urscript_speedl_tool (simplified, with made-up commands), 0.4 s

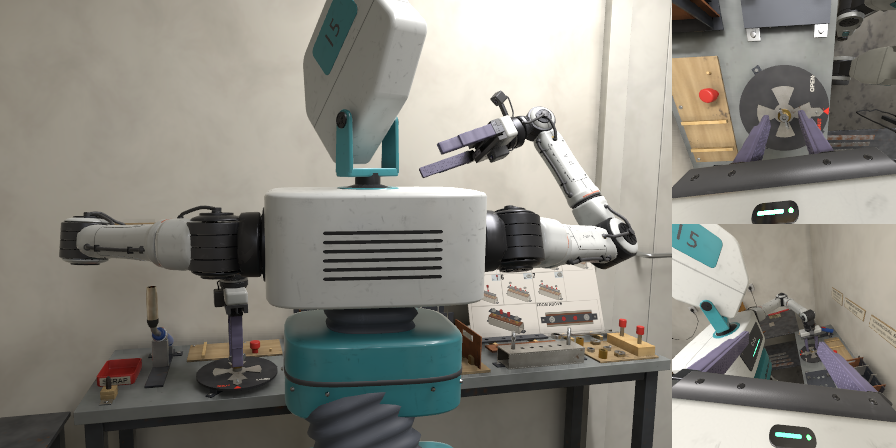R 211 -14 1073, -92 31 -22, -10 36 93, 128. L -230 432 1102, 0 100 0, 29 0 -96, 52. Base. Camera 485, 0 11 99, 100 0 0

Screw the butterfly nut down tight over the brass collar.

right: speedl(in_tool([0.000, 0.000, 0.000, 0.00, 0.00, 0.00]), a=5)
right: rq_move(0)
left: speedl(in_tool([0.005, 0.004, 0.000, 0.00, -0.01, -0.01]), a=5)
left: rq_move(230)
set_base([0.000, 0.000, 0.000])
